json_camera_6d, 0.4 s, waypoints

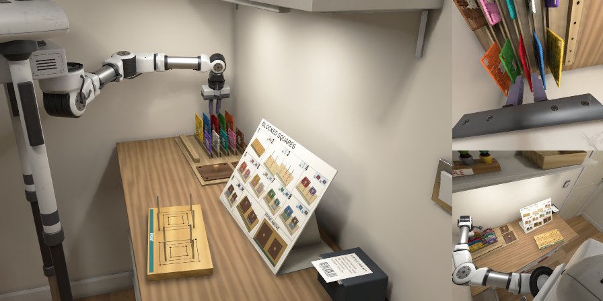R -51 -168 1864, -7 80 59, -95 12 -28, 18. Base. Camera 702, 0 -92 -38
{"arm": {"position": [-0.051, -0.168, 1.864], "rotation": [0.300, 0.585, -0.753, -0.951, 0.124, -0.283], "gripper": 0.018}, "base": [0.000, 0.000, 0.000]}

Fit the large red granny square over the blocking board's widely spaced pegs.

{"arm": {"position": [-0.051, -0.153, 1.876], "rotation": [0.301, 0.585, -0.753, -0.951, 0.125, -0.283], "gripper": 0.018}, "base": [0.000, 0.000, 0.000]}
